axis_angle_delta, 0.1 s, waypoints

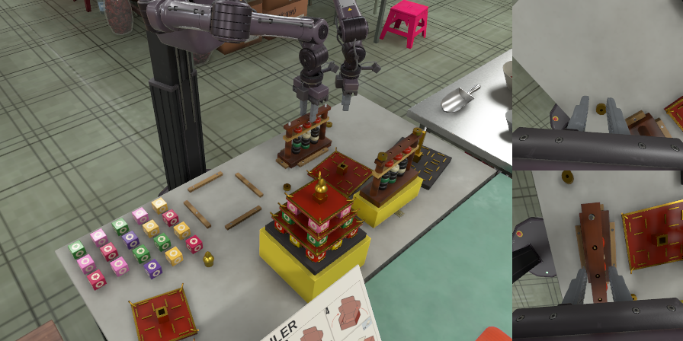R 482 -49 975, 0 0 -100, 94 -35 0, 32. L 534 164 908, 0 0 -100, 49 -87 0, 26. Base. Camera 933 -1152 1812, -37 64 -67, 86 50 0

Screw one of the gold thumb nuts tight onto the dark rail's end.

right position: 0.0 -0.1 0.9; rotation: 0.49 0.87 0.08 0.2; gripper: 3.8
left position: -0.5 -0.6 -0.7; gripper: 4.2
base: 0.0 0.0 0.0
